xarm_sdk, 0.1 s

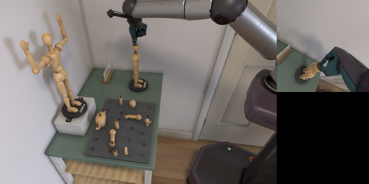R 718 35 292, 2 -1 -100, 36 -93 1, 0, tips 15 39 124, 16 55 126, 6 44 67, -10 41 60, -21 40 54. Camera 218 763 745, 41 -62 -67, -84 -55 -1
arm.set_servo_cartesian([717.9, 35.5, 292.1, 179.3, -0.9, 20.9])
arm.set_gripper_position(0)
arm.move_thumb(15.0, 38.5, 124.4)
arm.move_index(16.1, 55.5, 125.9)
arm.move_middle(6.3, 43.8, 67.2)
arm.move_ring(-10.0, 41.1, 60.1)
arm.move_little(-21.2, 40.1, 53.8)

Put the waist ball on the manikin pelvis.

arm.set_servo_cartesian([717.4, 35.5, 283.3, 179.3, -1.0, 20.9])
arm.move_thumb(15.8, 45.9, 122.7)
arm.move_index(17.3, 48.5, 124.0)
arm.move_middle(6.2, 43.8, 67.0)
arm.move_ring(-10.1, 41.3, 59.9)
arm.move_little(-20.8, 40.1, 53.7)
